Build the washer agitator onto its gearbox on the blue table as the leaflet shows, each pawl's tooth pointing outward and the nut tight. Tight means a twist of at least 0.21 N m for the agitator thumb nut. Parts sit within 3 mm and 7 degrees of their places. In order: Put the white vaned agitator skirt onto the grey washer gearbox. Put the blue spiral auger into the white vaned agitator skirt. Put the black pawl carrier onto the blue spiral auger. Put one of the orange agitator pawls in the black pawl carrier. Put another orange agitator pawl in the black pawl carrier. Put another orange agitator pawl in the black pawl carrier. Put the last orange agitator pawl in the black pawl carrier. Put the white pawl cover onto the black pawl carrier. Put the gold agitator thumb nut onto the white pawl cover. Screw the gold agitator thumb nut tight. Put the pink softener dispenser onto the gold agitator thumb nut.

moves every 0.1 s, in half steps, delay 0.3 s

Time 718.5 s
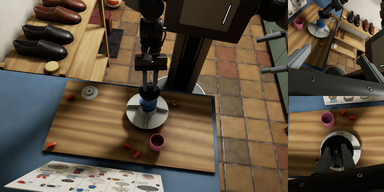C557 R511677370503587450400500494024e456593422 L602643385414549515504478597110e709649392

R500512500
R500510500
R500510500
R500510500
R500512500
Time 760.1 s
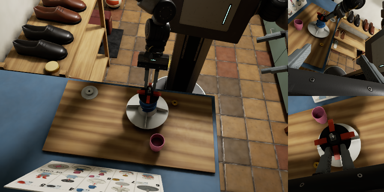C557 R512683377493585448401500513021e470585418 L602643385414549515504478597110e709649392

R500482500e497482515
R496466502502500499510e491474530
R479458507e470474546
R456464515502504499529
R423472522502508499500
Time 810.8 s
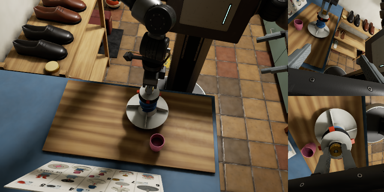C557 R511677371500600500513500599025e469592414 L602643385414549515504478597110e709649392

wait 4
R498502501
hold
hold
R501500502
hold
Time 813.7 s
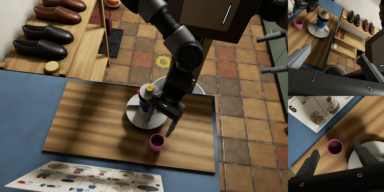C557 R519692335475588459416502555079e497599399 L602643385414549515504478597110e709649392

R501536497498496501500
R500520500
R501510502
hold
hold
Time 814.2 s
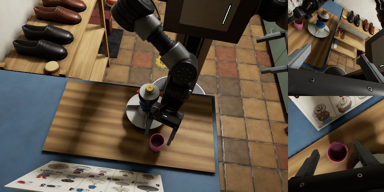C557 R519703333477586454411500545079e495609395 L602643385414549515504478597110e709649392

hold
R500514500e494518494
R500528500e492536489
R498540501e491546487
R498542501e497536490
R500540500
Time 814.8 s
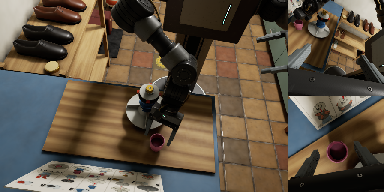C557 R520705333477586454411500545079e494613394 L603643385414549515504478597110e709649392

R501534502
R501520502
hold
hold
R498500501500500500460
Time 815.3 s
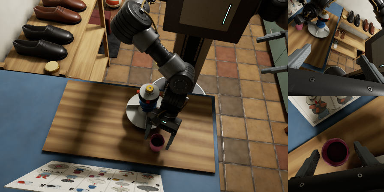C557 R519714333477586454411500545079e494619392 L602643385414549515504478597110e709649392

R498500501500500500460
R500500500500500500460
hold
R500500500500500500460
R500500500500500500490
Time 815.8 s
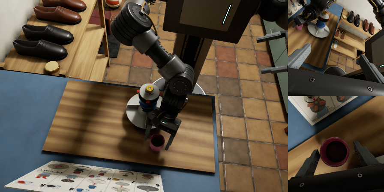C557 R519715333477586454411500545064e493620392 L602643385414549515504478597110e709649392

R500500500500500500490
R500500500500500500490
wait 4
R498482501
R498464501
R498438501
R500422504
R500412512500498500500
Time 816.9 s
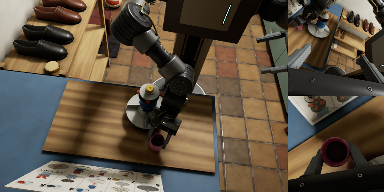C557 R519714333477586454411500545055e493620392 L602643385414549515504478597110e709649392

R496412518500496500500
R494412526500494500500e480432534
R492412536500492500500
R488412552501490502500
R485412563501486502500
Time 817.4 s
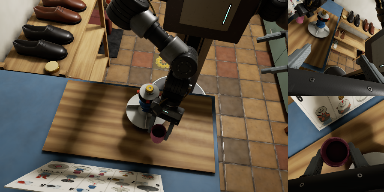C557 R519695335477586453410500544055e490607397 L603643385414549515504478597110e709649392

R484414570502484499500
R482418576502484499500
R482426583502484499500e446442573
R481440586500484500500e449450574
R483466580500486500500e453468560
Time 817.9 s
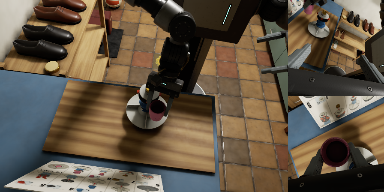C557 R516671350483586451406500533055e477587413 L603643385414549515504478597110e709649392

R483494569503490501500e461486542
R489516542503494501500
R496528518
R500522504
hold
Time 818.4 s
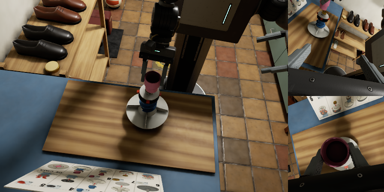C557 R511661369489585449402500522055e467580426 L602643385414549515504478597110e709649392

hold
hold
hold
R500502500
R502508499
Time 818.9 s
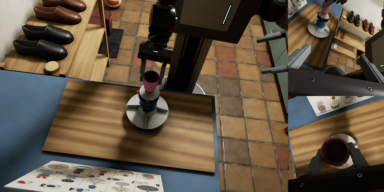C557 R511665370489586450402500521055e467581424 L602643385414549515504478597110e709649392

R501512502
R501512502
R500510500
R500512500
R500512500
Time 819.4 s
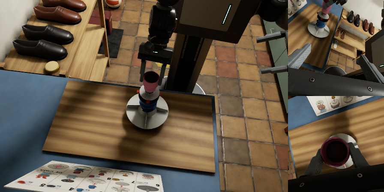C557 R511666370489586450402500522055e467582423 L602643385414549515504478597110e709649392

R500512500
R500510500
R498512501
R498512501
R500512500
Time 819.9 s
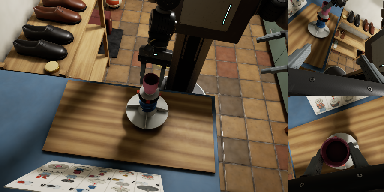C557 R511669370489586450402500521055e467584422 L602643385414549515504478597110e709649392

R500508500
hold
hold
R500502500500500500518
hold
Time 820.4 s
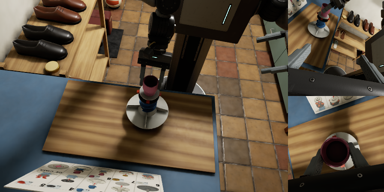C557 R511672370489586450402500521055e467585420 L602643385414549515504478597110e709649392

hold
R500500500
hold
hold
hold
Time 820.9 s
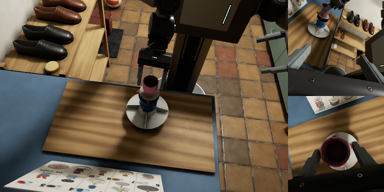C557 R511672370489586450402500521073e467585420 L602643385414549515504478597110e709649392

hold
R500486500
R500468500
R498448501
R493440504500500500505e492468539
R478442505e478472547
R456450508500500500516e465478556
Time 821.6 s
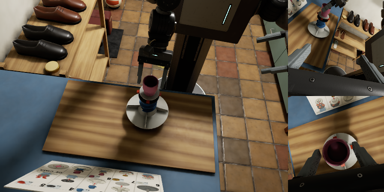C557 R511666370489586450402500521073e467582423 L602643385414549515504478597110e709649392

R431462511e443492563
R412474514500500500508e429508566
R407482514e425522562
R415484515500500500503e434524559
R438488511
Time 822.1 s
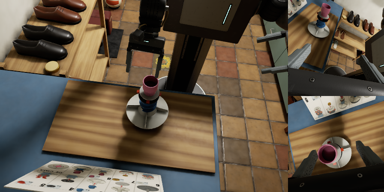C557 R499655372489586449402500521097e456579438 L603643385414549515504478597110e709649392

R460490506
R481494503
hold
hold
R500500500
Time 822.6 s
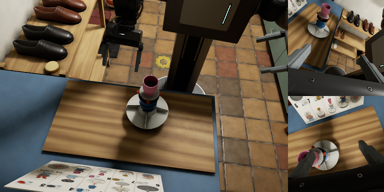C557 R484652375489586449402500521100e445583448 L602643385414549515504478597110e709649392

hold
hold
hold
hold
hold
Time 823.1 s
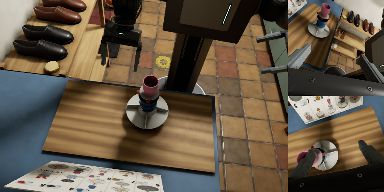C557 R484652375489586449402500521100e445583448 L602643385414549515504478597110e709649392

hold
hold
hold
hold
hold
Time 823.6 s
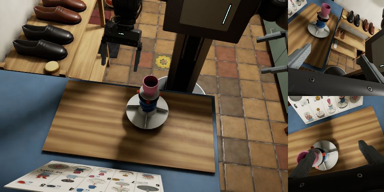C557 R484652375489586449402500521100e445583448 L602643385414549515504478597110e709649392

done
